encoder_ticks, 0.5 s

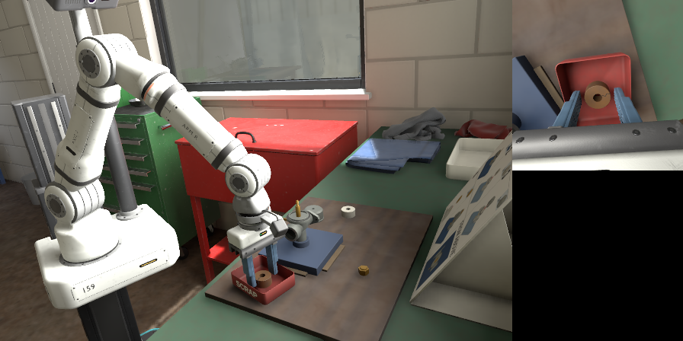R joints -30 30 105 0 45 -154, 517 260 859, 1 0 -100, 7 -100 0, 47. Torso joints 420. Base. Camera 1110 -85 1348, -80 49 -35, 56 82 -12
1709,2393,3238,2043,2556,295,47,420,0,0,2048

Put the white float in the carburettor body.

1688,2334,3184,2044,2670,316,47,420,0,0,2048
